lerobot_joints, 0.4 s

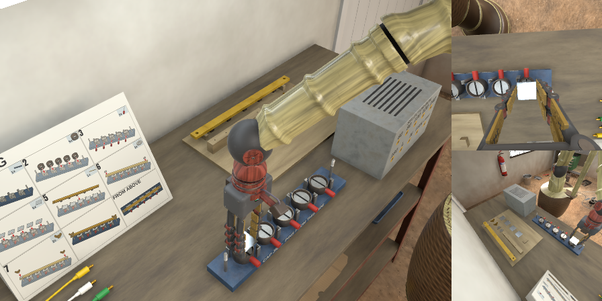R joints -58 22 23 86 0 49 48, 359 523 938, 0 0 -100, -16 99 0, 45. Torso joints 190. Base. Camera -98 910 1740, 60 -44 -67, -59 -81 0
{"j1.pos": -57.9, "j2.pos": 22.0, "j3.pos": 23.0, "j4.pos": 85.8, "j5.pos": 0.0, "j6.pos": 48.8, "j7.pos": 48.5, "grip.pos": 34, "t1.pos": 190.1, "forward.pos": 0.0, "left.pos": 0.0, "turn_left.pos": 0.0}

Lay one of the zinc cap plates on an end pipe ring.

{"j1.pos": -58.0, "j2.pos": 22.7, "j3.pos": 23.6, "j4.pos": 85.9, "j5.pos": 0.0, "j6.pos": 47.5, "j7.pos": 48.0, "grip.pos": 27, "t1.pos": 190.0, "forward.pos": 0.0, "left.pos": 0.1, "turn_left.pos": 0.0}
